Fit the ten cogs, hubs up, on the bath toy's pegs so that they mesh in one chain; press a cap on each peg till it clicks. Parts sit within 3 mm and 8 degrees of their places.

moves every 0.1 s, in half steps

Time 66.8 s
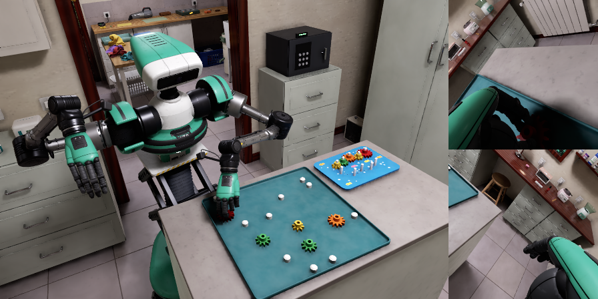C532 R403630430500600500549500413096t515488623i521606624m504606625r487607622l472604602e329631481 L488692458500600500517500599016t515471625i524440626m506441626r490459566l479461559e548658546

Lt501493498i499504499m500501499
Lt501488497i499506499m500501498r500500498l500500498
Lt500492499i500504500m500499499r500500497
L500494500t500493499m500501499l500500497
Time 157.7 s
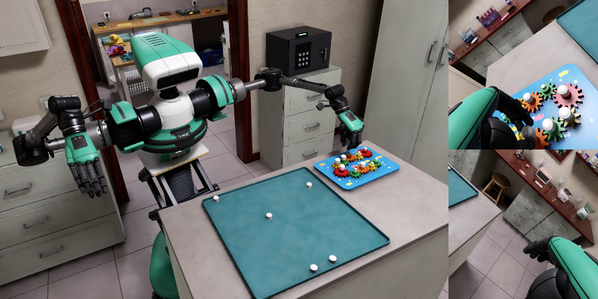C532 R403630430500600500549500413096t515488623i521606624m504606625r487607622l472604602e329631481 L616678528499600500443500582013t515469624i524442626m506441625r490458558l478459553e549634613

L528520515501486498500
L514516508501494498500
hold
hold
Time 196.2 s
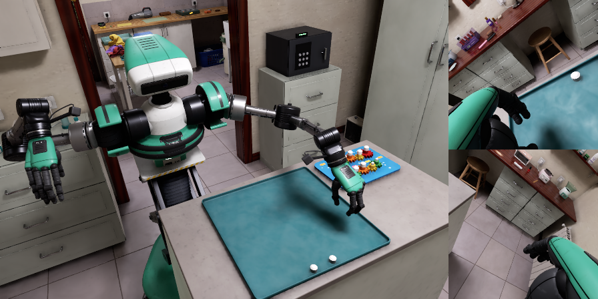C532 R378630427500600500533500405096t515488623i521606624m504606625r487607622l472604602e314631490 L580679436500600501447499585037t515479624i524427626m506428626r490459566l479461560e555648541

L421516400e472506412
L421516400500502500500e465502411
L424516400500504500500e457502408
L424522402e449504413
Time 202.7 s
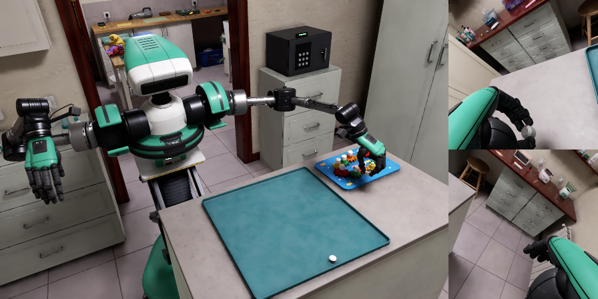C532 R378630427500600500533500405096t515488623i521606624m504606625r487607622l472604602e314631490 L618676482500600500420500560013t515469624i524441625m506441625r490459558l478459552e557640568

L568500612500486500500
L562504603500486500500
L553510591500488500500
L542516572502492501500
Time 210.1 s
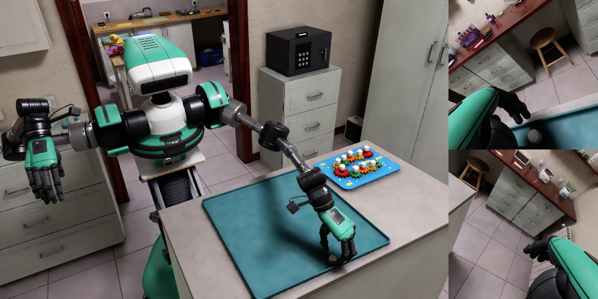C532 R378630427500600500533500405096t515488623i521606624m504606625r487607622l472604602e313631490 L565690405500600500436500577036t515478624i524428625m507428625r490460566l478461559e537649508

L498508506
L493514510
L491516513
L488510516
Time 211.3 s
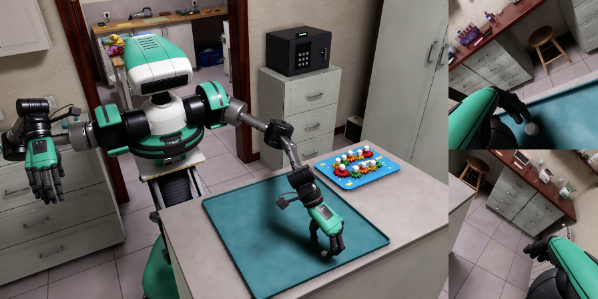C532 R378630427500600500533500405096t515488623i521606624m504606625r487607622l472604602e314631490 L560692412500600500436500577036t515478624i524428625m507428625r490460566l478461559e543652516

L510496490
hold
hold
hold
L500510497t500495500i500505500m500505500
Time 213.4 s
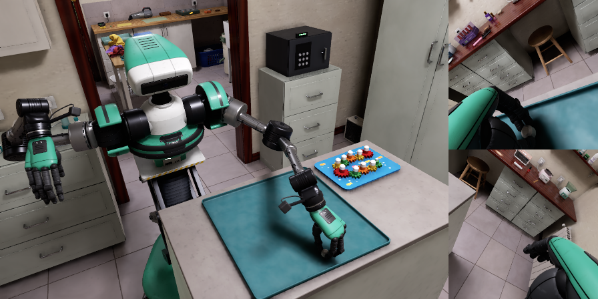C532 R378630427500600500533500405096t515488623i521606624m504606625r487607622l472604602e314631490 L561692410500600500436500577013t515469624i524441626m506441625r491460560l479461555e541652514

L523436523500496500500m500503499r499499498l500499498
L543428540500494500500
L565436561500492500500
L582452578502490501500r500499499l500499499e539478559
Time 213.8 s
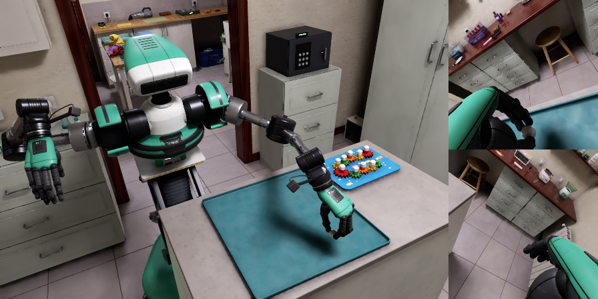C532 R378630427500600500533500405096t515488623i521606624m504606625r487607622l472604602e314631490 L569679418500600499433501574013t515469624i524441626m506440626r490459558l478460553e546648520

L590476588502488501500
L593490593500486500500
L592498595500486500500
L588498597502488501500
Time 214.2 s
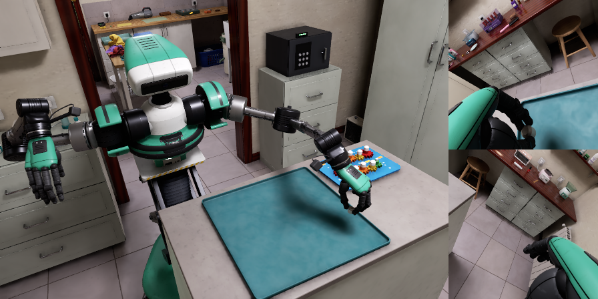C532 R378630427500600500533500405096t515488623i521606624m504606625r487607622l472604602e314631490 L586676434500600499427501568013t515469624i524441626m506440626r490459558l478459552e553646535

L586500600502488501500
L585500602500488500500
L582500602500486500500e512484572
L578500604500486500500e509480570
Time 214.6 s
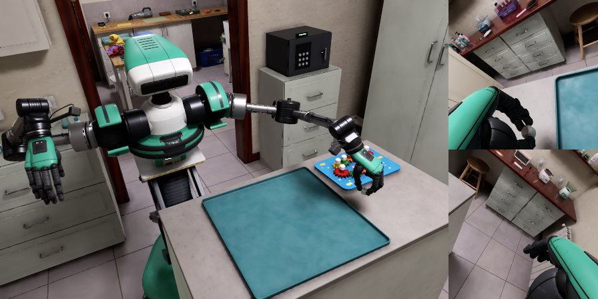C532 R378630427500600500533500405096t515488623i521606624m504606625r487607622l472604602e314631490 L606676458500600500420500560013t515469624i524441626m506440626r490459558l478459552e557645551

L576498608500488500500
L572500610501488498500
L570500613503486500500
L567500613502486501500
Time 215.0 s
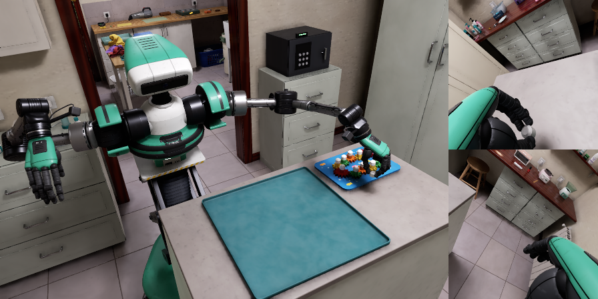C532 R378630427500600500533500405096t515488623i521606624m504606625r487607622l472604602e314631490 L620676478500600500416500554013t515469624i524441626m506440626r490459558l478459552e557641565

L565500612500488500500
L561500612500488500500
L553504601500488500500
L547508590500490500500
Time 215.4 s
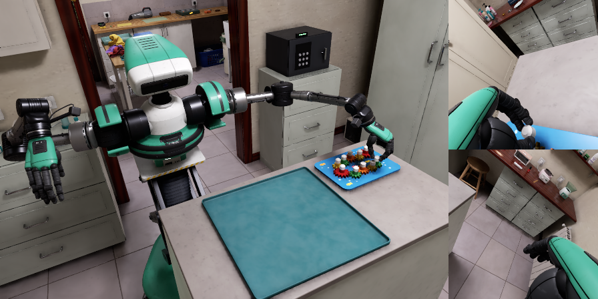C532 R378630427500600500533500405096t515488623i521606624m504606625r487607622l472604602e314631490 L633676501500600500411500546013t515469624i524441626m506440626r490459558l478459552e555636577

L536516570500492500500
L526520553500494500500
L516520533
L508516516
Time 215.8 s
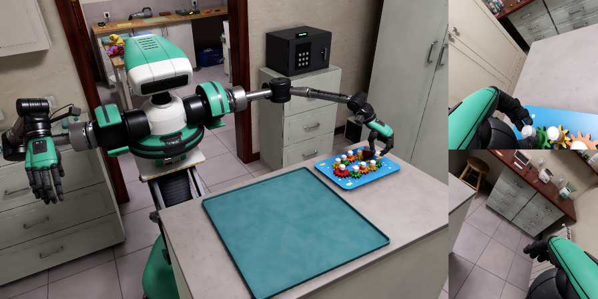C532 R378630427500600500533500405096t515488623i521606624m504606625r487607622l472604602e314631490 L640680515500600500409500541013t515469624i524441626m506440626r490459558l478459552e554634581

hold
hold
L500500500
hold
L500502500
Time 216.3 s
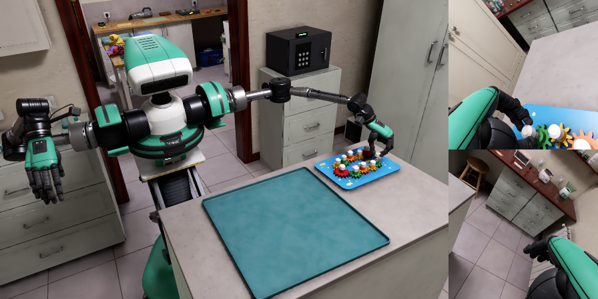C532 R378630427500600500533500405096t515488623i521606624m504606625r487607622l472604602e314631490 L641681516500600500409500541013t515469624i524441626m506440626r490459558l478459552e554634581

L498508499
L498516499498500499500
L500516500
L500512500
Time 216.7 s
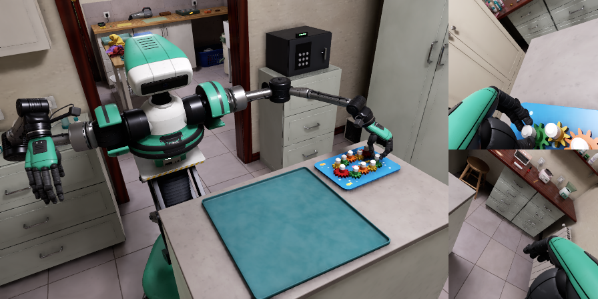C532 R378630427500600500533500405096t515488623i521606624m504606625r487607622l472604602e314631490 L641684516501600499409501541013t515469624i524441626m506440626r490459558l478459552e554634581

L500510500
L498510499
L500506500
L500502500
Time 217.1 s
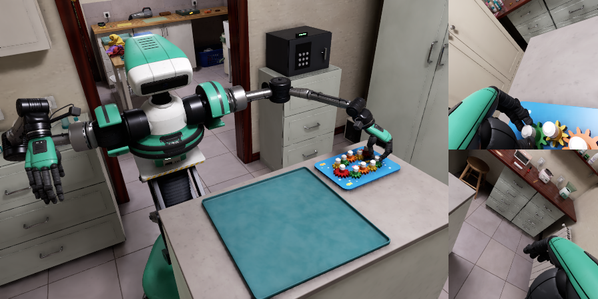C532 R378630427500600500533500405096t515488623i521606624m504606625r487607622l472604602e314631490 L641685516501600499409501541013t515469624i524441626m506440626r490459558l478459552e554634581

hold
hold
L500502500t500486496i499508497m500507497r500499500l501500501
L498506499t502477492i498512495m499511495
L498510499t503473490i497514494m499513494r500499499l500500499
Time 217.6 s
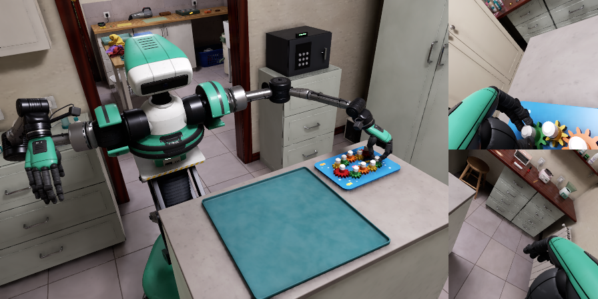C532 R378630427500600500533500405096t515488623i521606624m504606625r487607622l472604602e314631490 L641686516501600499409501541012t514468624i524441625m507441625r490458558l479459553e554634581

L499516502
L500518500l500499499
L500520500i498513495
L500520500500500503500r500499499
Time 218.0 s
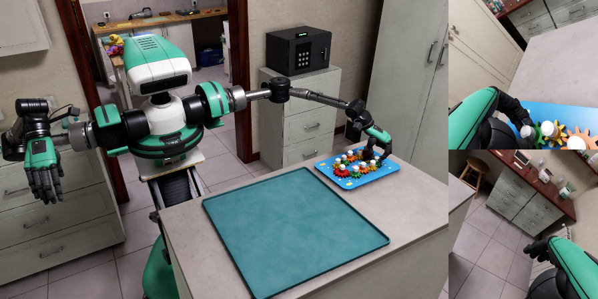C532 R377630427500600500533500405096t515488623i521606624m504606625r487607622l472604602e314631490 L641686516501600499409502541011t514468624i523442625m506441625r490458557l478458551e554634581

L500518500
L500510500
L500500500
L500496500
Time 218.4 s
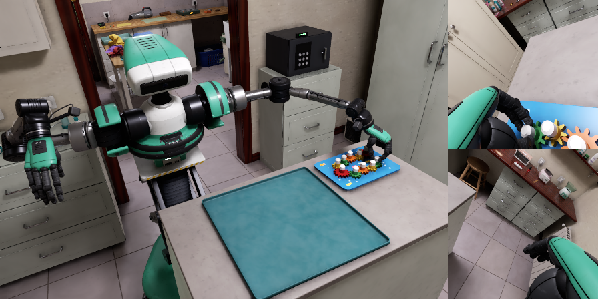C532 R378630427500600500533500405096t515488623i521606624m504606625r487607622l472604602e314631490 L641686516500600499409501541011t514467624i524442625m506441625r490457556l478458551e554634581

L500494500
L500494500
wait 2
L500496500t502486496i499507498m500507497
L500498500t500499500i500499500m500501500
L500494500t500501500m500499500
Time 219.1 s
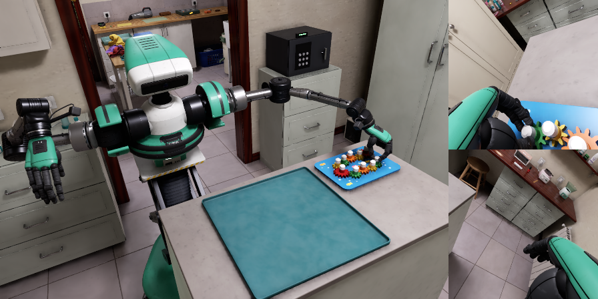C532 R378629427500600500533500405096t515488623i521606624m504606625r487607622l472604602e314631490 L641686516500600499409501541013t514469625i524441625m506441626r490457556l478458551e554634581

L498490499t500501500i500498500m500498500
L498476499t500501499m500498499
L497462500t500502500i500498500m500498500
L497444500t500507500i500491500m500492500r500502503l500502502
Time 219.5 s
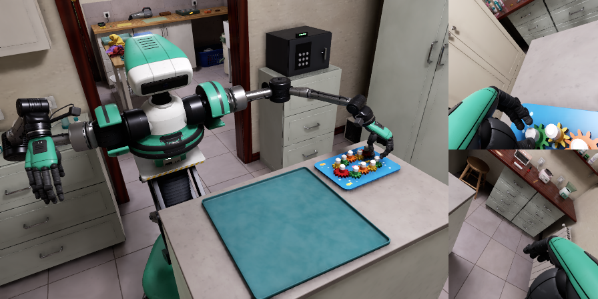C532 R378630427500600500533500405096t515488623i521606624m504606625r487607622l472604602e314631490 L641681515500600499409501541017t514471624i524439625m506438625r490457556l478458551e554634581

L491432499503500500500t501508500i500489500m500490500r500501503l500501503
L479420492r500502507l500502505
L464416485r500501505l500501503
L445424478r500500503
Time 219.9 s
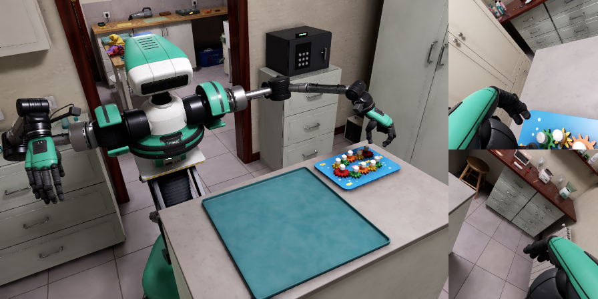C532 R378630427500600500533500405096t515488623i521606624m504606625r487607622l472604602e314631490 L637666514501600500409501541035t515478624i524428625m506428625r490459563l478460556e553632582

L428442474r500500502l501500502
L422470472r500500502
L423490470e493494520
L435502474r500501501l500500502e495496511
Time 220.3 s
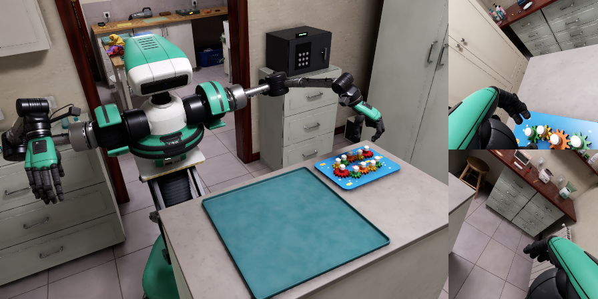C532 R378630427500600500533500405096t515488623i521606624m504606625r487607622l472604602e314631490 L621658508501600500409501541036t515479624i524428625m506428625r490459565l479460558e551629587

L449500479r500501501e496498509
L465502487
L479500492
L491502496
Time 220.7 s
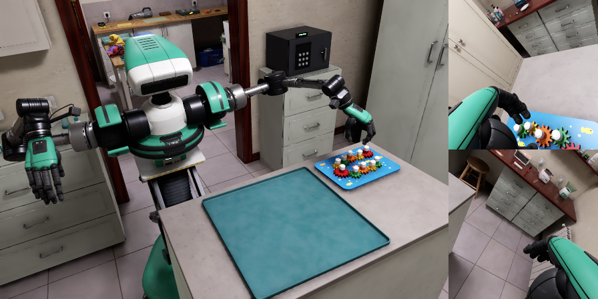C532 R378630427500600500533500405096t515488623i521606624m504606625r487607622l472604602e314631490 L613658505501600500409501541036t515479624i524428625m506428625r490460566l479461560e550629588

L497500498
hold
hold
hold
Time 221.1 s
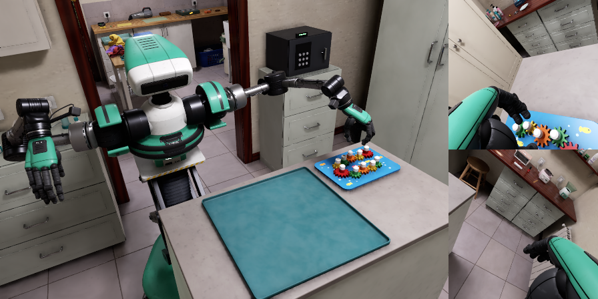C532 R378630427500600500533500405096t515488623i521606624m504606625r487607622l472604602e314631490 L613658505500600500409500541036t515479624i524428625m506428625r490460566l479460560e551629588

hold
hold
hold
hold
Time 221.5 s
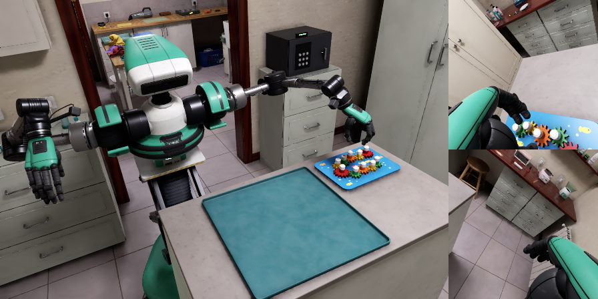C532 R378630427500600500533500405096t515488623i521606624m504606625r487607622l472604602e314631490 L613658505500600500409500541036t515479624i524428625m506428625r490460566l479460560e551629588

hold
hold
hold
hold
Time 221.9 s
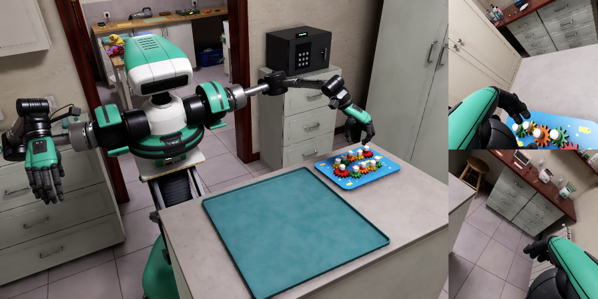C532 R378630427500600500533500405096t515488623i521606624m504606625r487607622l472604602e314631490 L613658505500600500409500541036t515479624i524428625m506428625r490460566l479460560e551629588

done
